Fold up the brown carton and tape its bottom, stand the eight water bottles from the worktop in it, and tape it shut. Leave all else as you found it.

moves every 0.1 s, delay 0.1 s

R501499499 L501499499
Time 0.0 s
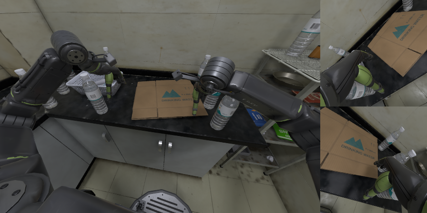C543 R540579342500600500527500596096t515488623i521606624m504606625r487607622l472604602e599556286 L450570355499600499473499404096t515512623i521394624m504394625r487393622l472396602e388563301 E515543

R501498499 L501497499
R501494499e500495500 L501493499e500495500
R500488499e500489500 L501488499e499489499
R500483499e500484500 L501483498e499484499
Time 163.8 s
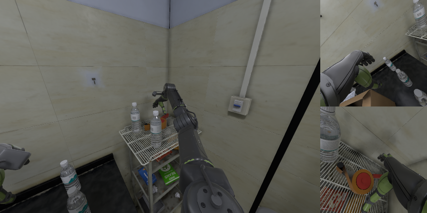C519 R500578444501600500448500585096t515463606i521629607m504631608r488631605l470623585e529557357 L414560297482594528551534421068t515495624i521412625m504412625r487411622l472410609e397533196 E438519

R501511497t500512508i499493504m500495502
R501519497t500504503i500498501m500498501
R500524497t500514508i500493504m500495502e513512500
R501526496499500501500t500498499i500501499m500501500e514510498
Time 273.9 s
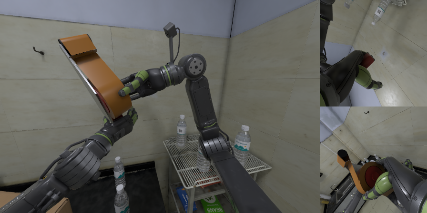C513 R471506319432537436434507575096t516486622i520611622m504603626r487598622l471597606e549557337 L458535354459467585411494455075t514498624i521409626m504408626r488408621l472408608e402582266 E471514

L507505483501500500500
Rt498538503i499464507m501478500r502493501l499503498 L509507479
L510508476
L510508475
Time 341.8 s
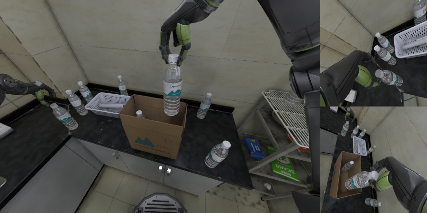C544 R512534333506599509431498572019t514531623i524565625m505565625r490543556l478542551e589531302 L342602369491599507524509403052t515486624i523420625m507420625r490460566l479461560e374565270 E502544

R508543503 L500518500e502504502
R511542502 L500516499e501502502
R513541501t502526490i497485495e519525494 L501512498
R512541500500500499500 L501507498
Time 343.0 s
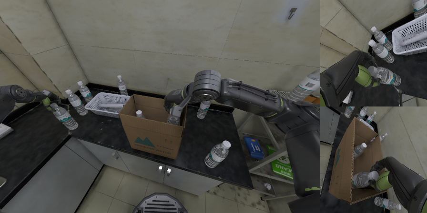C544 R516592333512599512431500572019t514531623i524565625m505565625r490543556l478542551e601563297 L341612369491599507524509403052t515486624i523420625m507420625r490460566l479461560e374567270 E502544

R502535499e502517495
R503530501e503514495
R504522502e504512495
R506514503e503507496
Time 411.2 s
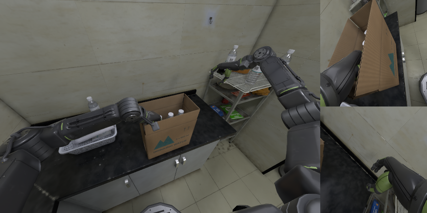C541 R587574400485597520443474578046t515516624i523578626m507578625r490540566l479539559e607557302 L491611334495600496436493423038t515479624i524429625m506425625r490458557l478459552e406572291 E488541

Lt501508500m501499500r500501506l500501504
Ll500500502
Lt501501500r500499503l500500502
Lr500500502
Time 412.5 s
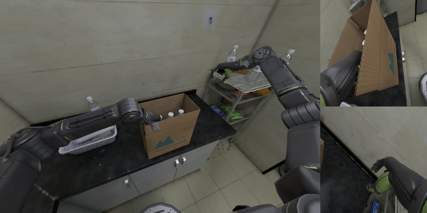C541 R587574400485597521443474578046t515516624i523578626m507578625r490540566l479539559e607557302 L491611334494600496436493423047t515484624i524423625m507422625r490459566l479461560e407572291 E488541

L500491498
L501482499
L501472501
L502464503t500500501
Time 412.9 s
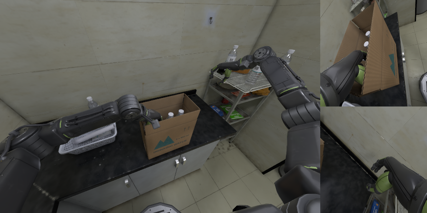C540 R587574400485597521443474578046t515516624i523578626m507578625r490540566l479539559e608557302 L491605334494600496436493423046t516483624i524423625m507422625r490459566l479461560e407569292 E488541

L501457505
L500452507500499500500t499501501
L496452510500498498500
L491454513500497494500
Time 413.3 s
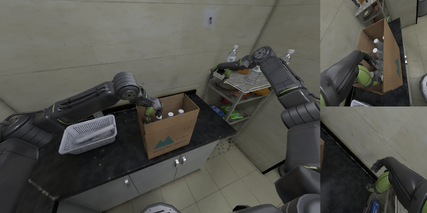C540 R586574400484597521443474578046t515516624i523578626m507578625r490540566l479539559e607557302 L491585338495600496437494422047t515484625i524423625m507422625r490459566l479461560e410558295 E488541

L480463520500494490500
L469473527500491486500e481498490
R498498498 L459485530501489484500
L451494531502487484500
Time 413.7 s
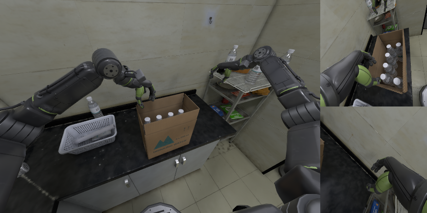C540 R586574400484597521443474578046t515516624i523578626m507578625r490540566l479539559e607557302 L480573349514599497447505415047t515484625i524423625m507422625r490459566l479461560e402557291 E488541

L447503528501486486500
L446508525501486489500
L445512520502486491500
L445516516502486493500
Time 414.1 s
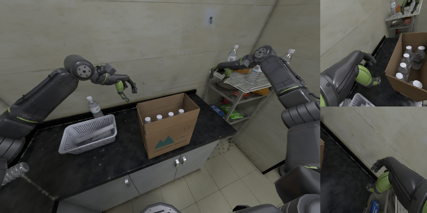C541 R587573400485597521443474578046t515516624i523578626m507578625r490540566l479539559e608557302 L458576361532595504468514406047t515484625i524423625m507422625r490459566l479461560e392565281 E488541

L444518511502487494500
L444520507502487495500e480511474
L443522504501487497500
L444523502501488498500
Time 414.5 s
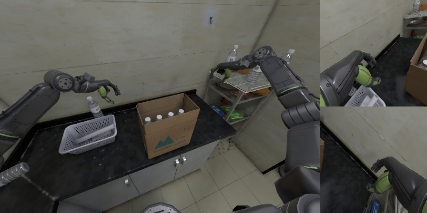C540 R587574400485597521443474578046t515516624i523578626m507578625r490540566l479539559e608557302 L434585366537592513488518402047t515484625i524423625m507422625r490459566l479461560e383571270 E488541

L446524499501488499500
L446524496501488500500
L446525492501489501500
L447525490501489501500
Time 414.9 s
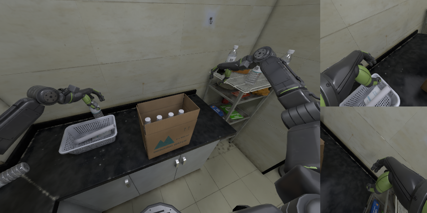C540 R587574400485597521443474578046t515516624i523578626m507578625r490540566l479539559e608557302 L410596365534592520505519402047t515484625i524423625m507422625r490459566l479461560e377574259 E488541

L448524488500489502500
L447525486500489502500e490500477
L448525484500489503500
L450525482500490504500
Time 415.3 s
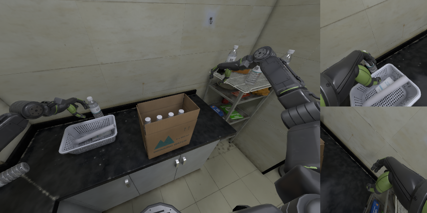C540 R587574400485597521443474578046t515516624i523578626m507578625r490540566l479539559e608557302 L387607360528593525521520404047t515484625i524423625m507422625r490459566l479461560e372575248 E488541

L452524481500491504500
L455523481500491504500
L463519484500493503500
L474514488500495502500
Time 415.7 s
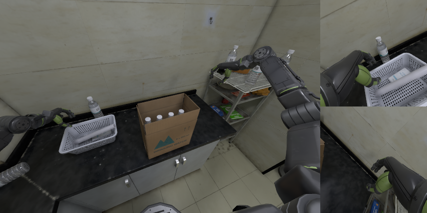C540 R587574400485597521443474578046t515516624i523578626m507578625r490540566l479539559e608557303 L368617353519594528531522407047t515484625i524423625m507422625r490459566l479461560e370575240 E488541

L486507492500497502500
L496502497
hold
hold
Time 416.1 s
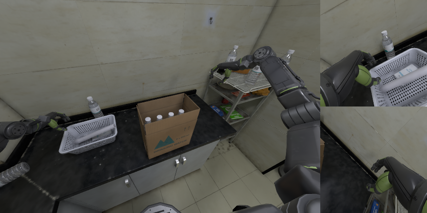C540 R587574400485597521443474578046t515516624i523578626m507578625r490540566l479539559e608557303 L364620351517594529533522408047t515484625i524423625m507422625r490459566l479461560e370575239 E488541

hold
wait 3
L501499500
hold
hold
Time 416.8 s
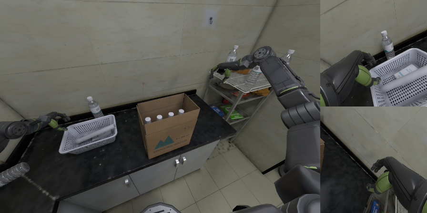C540 R587574400485597521443474578046t515516624i523578626m507578625r490540566l479539559e608557303 L364620351517594529533522408047t515484625i524423625m507422625r490459566l479461560e370576239 E488541

hold
B501502505
B503506517
B506512532
B509518547
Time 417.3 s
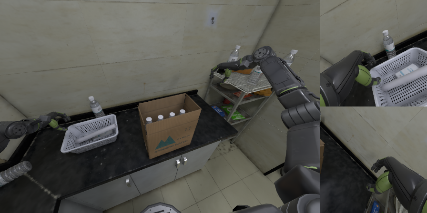C540 R587574400484597521443474578046t515516624i523578626m507578625r490540566l479539559e604557305 L364619351517594529533522408047t515484625i524423625m507422625r490459566l479461560e368576238 E488541

L496501499 B511523559
B511526566
B512528570
B511526568
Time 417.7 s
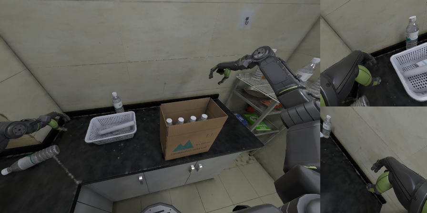C541 R586574400485597520442474578046t515516624i523578626m507578625r490540566l479539559e604557305 L364620351517594529533522408047t515484625i524423625m507422625r490459566l479461560e368575235 E488541

B510524563
B509520553
B508516541
B505510525
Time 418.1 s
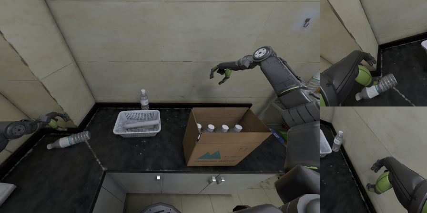C540 R587573400485597521442475578046t515516624i523578626m507578625r490540566l479539559e607557304 L365620351517594529533522408047t515484625i524423625m507422625r490459566l479461560e370575237 E488541

B502504510
hold
hold
hold
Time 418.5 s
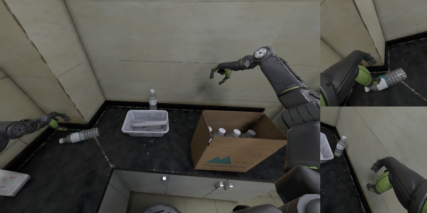C540 R587574400485597521443474578046t515516624i523578626m507578625r490540566l479539559e609557302 L365619351517594529533522408047t515484625i524423625m507422625r490459566l479461560e370575239 E488541

hold
hold
hold
hold
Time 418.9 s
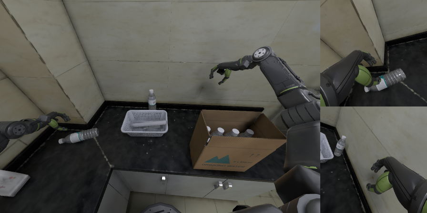C540 R587574400485597520442474578046t515516624i523578626m507578625r490540566l479539559e608557303 L364620351517594529533522408047t515484625i524423625m507422625r490459566l479461560e370575239 E488541

hold
hold
hold
Lt500504500i500495501m500498500r500501502
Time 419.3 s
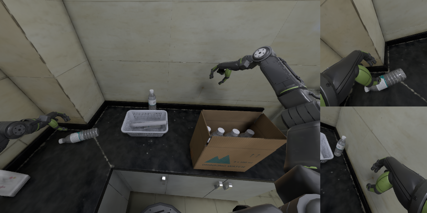C540 R587574400485597521443474578046t515516624i523578626m507578625r490540566l479539559e608557303 L364620351517594529533522408047t515484625i524423625m507422625r490459566l479461560e370575239 E488541

Lt500513501i499487502m499490501r499502516l501502506
Lt500522500i498478500m498480501r497486543l500498528
Lt500523498i497479498m498476500r497457552l497472546
Li498486497m498482499r498433534l493442536
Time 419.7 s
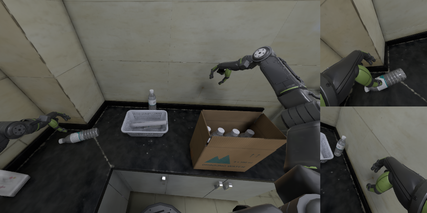C540 R587574400485597521443474578046t515516624i523578626m507578625r490540566l479539559e608557303 L364620351517594529533522408082t515502626i523403627m505407627r489455600l479463581e370575239 E488541

Lr500454511l494443513
Lr501479498l497467497
Lr500492498l499487495
Lr500494499l499493496 E504501
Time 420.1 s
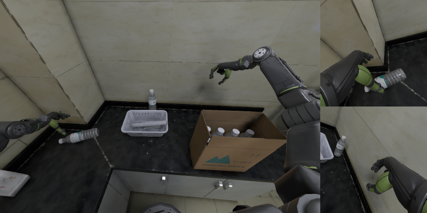C540 R587574400485597521442474578046t515516624i523578626m507578625r490540566l479539559e608557303 L364620351517594529533522408096t514512623i521394624m504394626r488398622l473401605e370575239 E488541

E522508
E552519
E583530
E600536
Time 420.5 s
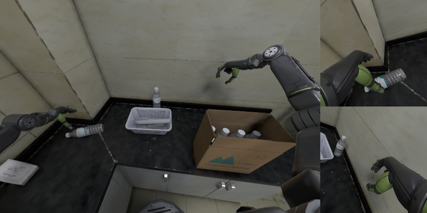C543 R607573388487597522453474584046t515516624i523578626m507578625r490540566l479539559e616556289 L380619367520594526522522405096t515512623i521394624m504394626r488393621l472399604e372575255 E495543

E596535
E570525
hold
hold
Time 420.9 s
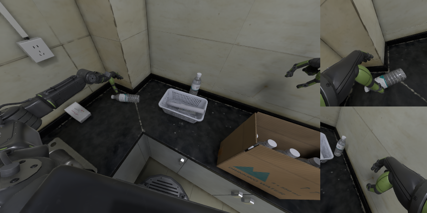C551 R657570340496597525487474596046t515516624i523578626m507578625r490540566l479539559e629554244 L439616403529594517485522404096t515512623i521394624m504394626r488393621l472399604e390572302 E517551

hold
hold
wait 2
L500500499t501498501i500501501m500501500r500501500l499500500
L501504499t500491501i500512501m500512499r500512500l500505503
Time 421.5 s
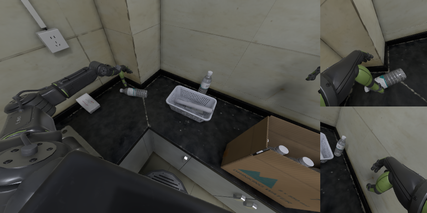C551 R661570335497597526490474596046t515516624i523578626m507578625r490540566l479539559e629554240 L444616405529594516482522404096t515512623i521394624m504394626r488394621l472399604e392572306 E519552

L501511499t500489501l500505503
L502519500t500494501i500505500m500504500r500505500
L502524500i500501500m500503501r500502500
L502522500i500501500m500502500
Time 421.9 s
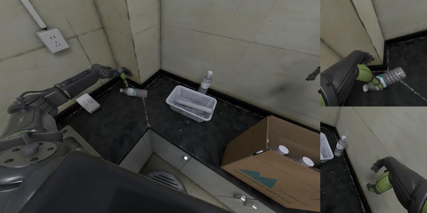C551 R661570335497597526490474596046t515516624i523578626m507578625r490540566l479539559e629554240 L445623406529594516482522404084t515503625i521404625m504403625r488404622l473405607e394575307 E519552

L501515500501500500500
L500507499t500500499
Lt500498499
Lt500497500i500503500m500501500
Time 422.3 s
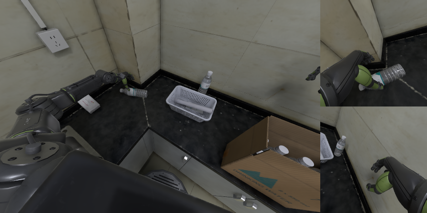C551 R661570334497597526490474596046t515516624i523578626m507578625r490540566l479539559e629554240 L446629406529594517482522404081t515502625i521406625m504406625r488405622l473406607e395577306 E519552

Lt500488501i500507500m500504500
Lt500499500i500499500m500500501
Lm500499500
L500501500t500505499m500498500
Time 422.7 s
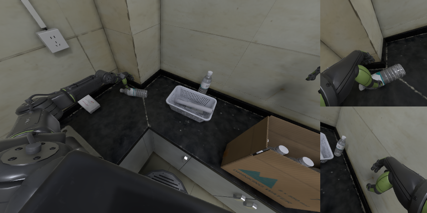C551 R661570334497597526490474596046t515516624i523578626m507578625r490540566l479539559e629554240 L446629406529594517482523404074t515496625i521408625m504407626r488405622l473406607e395577307 E519552

L501505500
L502513501
L503521502
L503526503
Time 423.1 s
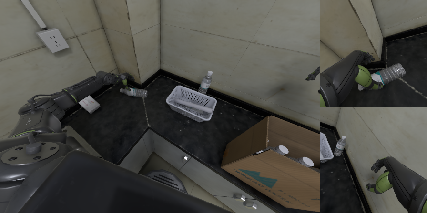C551 R661570335497597526490474596046t515516624i523578626m507578625r490540566l479539559e629554240 L446633407529594517482523404079t515500624i521406625m504406625r488405622l473406607e397580308 E519552

L503528504
L502526504
L502523504
L501519503
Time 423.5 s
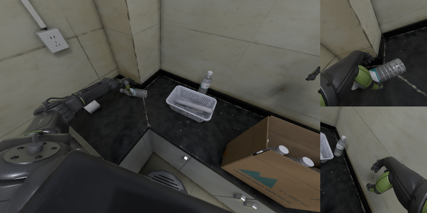C551 R661570335497597526490474596046t515516624i523578626m507578625r490540566l479539559e629554240 L447645409529594516482522404079t515500624i521406625m504406625r488405622l473406607e403586309 E519552

L501516503
L500514503
L500513503
L500510503
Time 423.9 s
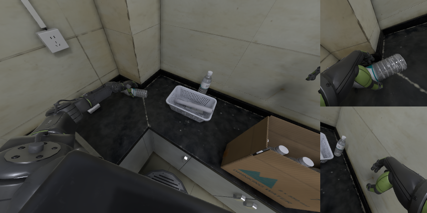C551 R661570334497597526490474596046t515516624i523578626m507578625r490540566l479539559e629554240 L448652410529594516482522404079t515500624i521406625m504406625r488405622l473406607e408589311 E519552

L500507502
L500503500
L500500499
hold
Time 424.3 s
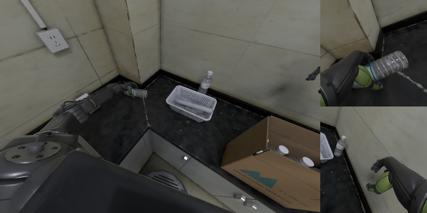C551 R661570334497597526490474596046t515516624i523578626m507578625r490540566l479539559e629554240 L448655411529594516482522404079t515500624i521406625m504406625r488405622l473406607e410591311 E519552

hold
Lt500494500i500505500m500505500r500505500l500505502
hold
Lt500494500i500505500m500505500r500505500l500505501
Lt500495500i500505500m500505500r500505500l500504500
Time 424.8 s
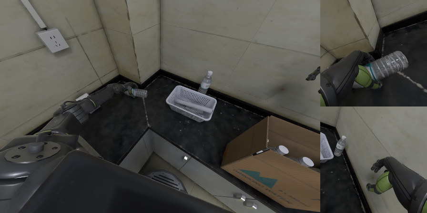C551 R661570334497597526490474596046t515516624i523578626m507578625r490540566l479539559e629554240 L448655411529594516482522404068t515494624i521411625m504411625r488410622l473411609e410591311 E519552

Lt500495500i500505500m500505500r500505500l500504500
Lt500495500i500505500m500505500r500505500l500505500
Lt500495500i500505500m500505500r500505500l500505500
L500499499500500499500t499500500i500505500m500505500r500505500l500499500
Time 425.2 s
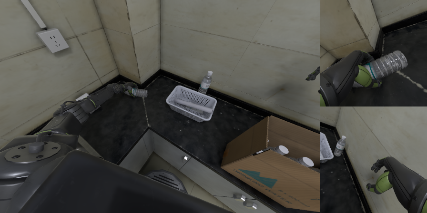C551 R661570334497597526490474596046t515516624i523578626m507578625r490540566l479539559e629554240 L448655411529594517482523404059t515491624i521417625m504417625r488417622l473417609e410591311 E519552

Lt500495500i500501500m500501500r500505500l499500500
Lt501485499i500505500m500501499r500501500l500501500
Lt501476497i500509499m500503499r500502500l500501500
Lt501475497i500511499m500505499l500501500
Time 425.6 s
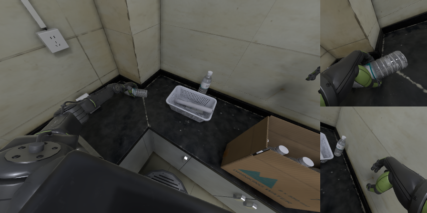C551 R661570334497597526490474596046t515516624i523578626m507578625r490540566l479539559e629554240 L448655411530594516482523404056t516489624i521418625m504417625r488418622l472417609e410591311 E519552

Lt501475496i500513499m500508499l500502500
hold
Lr500504500l500502500
Ll500503500
hold
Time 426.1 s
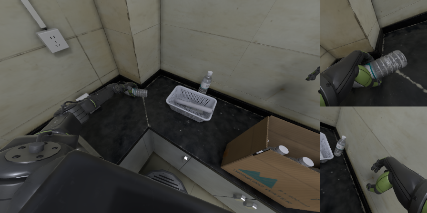C551 R661570334497597526490474596046t515516624i523578626m507578625r490540566l479539559e629554240 L448655411530594516482523404055t516488624i521418626m504418625r488418622l472419609e410591311 E519552

L499497498
L499494497
L498488495
L498481494t499476496l501503500
L498477491501500500500e483485497
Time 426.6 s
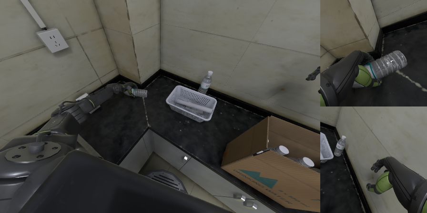C551 R661570334497597525490474596046t515516624i523578626m507578625r490540566l479539559e629554239 L448653410530594516482522404055t516488625i521419626m504419625r488419622l472419609e407589310 E519552

L500475488501501500500
L503477486503503500500
L509484482506506500500
L514489477509509500500
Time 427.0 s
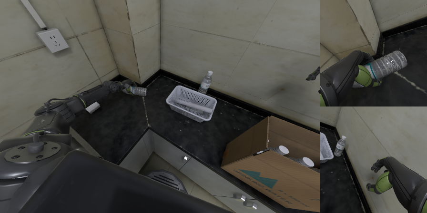C551 R661570334497597526490474596046t515516624i523578626m507578625r490540566l479539559e629554239 L449645405530594519479526406055t516488625i521419626m503419625r488419622l473419609e399584306 E519552

L517490474511511500500
L518491472511511500500
L519492471512511500500
L519493472512511500500t498475495m501506499r500503499l499503501
